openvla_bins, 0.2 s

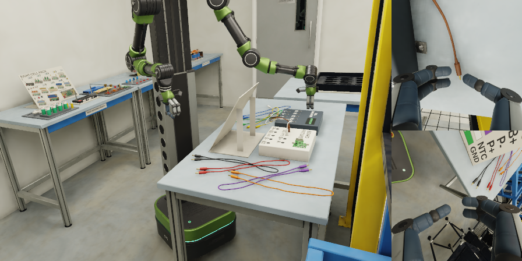R -105 -65 1567, 36 92 -13, 42 -28 -86, 18, tips 0 -19 130, 12 17 131, -12 17 131. L 701 -134 1889, 10 95 31, 40 -32 86, 19, tips 0 19 130, 12 -17 130, -12 -17 131. Base. Camera 1505, -7 -93 -36

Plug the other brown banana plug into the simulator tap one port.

128 128 128 128 128 128 38 128 128 128 128 128 128 128 128 128 129 138 132 126 102 118 38 128 128 128 128 128 128 128 128 128 128 128 128
